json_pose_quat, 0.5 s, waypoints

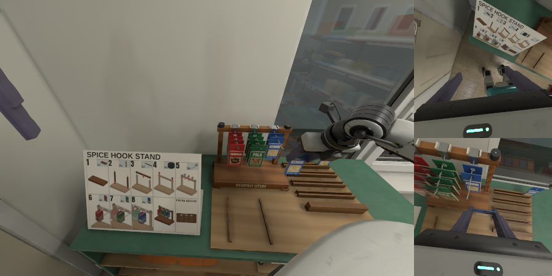R 316 -528 1011, 42 -27 -87, -54 -84 0, 58. L 413 151 1279, 0 0 -100, 0 -100 0, 128. Base. Head -30 36. Camera 145 -44 1385, 70 -41 -59, -50 -87 0
{"right": {"position": [0.316, -0.528, 1.011], "rotation": [0.073, 0.928, -0.272, 0.246], "gripper": 0.058}, "left": {"position": [0.413, 0.151, 1.279], "rotation": [0.000, -1.000, 0.000, 0.000], "gripper": 0.128}, "base": [0.000, 0.000, 0.000], "head": [-0.525, 0.628]}

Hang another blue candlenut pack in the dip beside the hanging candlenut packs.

{"right": {"position": [0.338, -0.487, 1.012], "rotation": [0.070, 0.929, -0.271, 0.243], "gripper": 0.054}, "left": {"position": [0.414, 0.151, 1.279]}, "head": [-0.523, 0.628]}
